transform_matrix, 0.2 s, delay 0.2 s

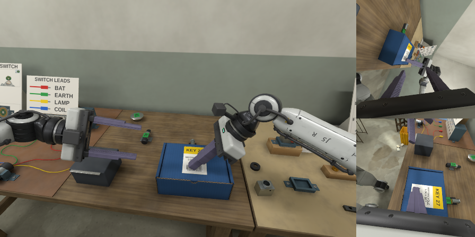R 501 15 927, -2 58 -81, 100 4 0, 0. L 475 179 1020, 21 -95 -25, 51 -12 85, 70. Base. Camera 158 13 1323, 82 12 -56, 15 -99 0
right matrix: -0.034 0.999 -0.024 0.501 0.811 0.041 0.583 0.015 0.584 0.000 -0.812 0.927; gripper: 0.000
left matrix: 0.837 0.507 0.207 0.475 0.304 -0.116 -0.946 0.179 -0.456 0.854 -0.251 1.020; gripper: 0.070
base: 0.000 0.000 0.000

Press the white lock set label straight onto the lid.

right matrix: -0.030 0.999 -0.027 0.498 0.810 0.040 0.585 0.015 0.585 -0.004 -0.811 0.915
left matrix: 0.837 0.507 0.207 0.476 0.304 -0.116 -0.946 0.179 -0.456 0.854 -0.251 1.020
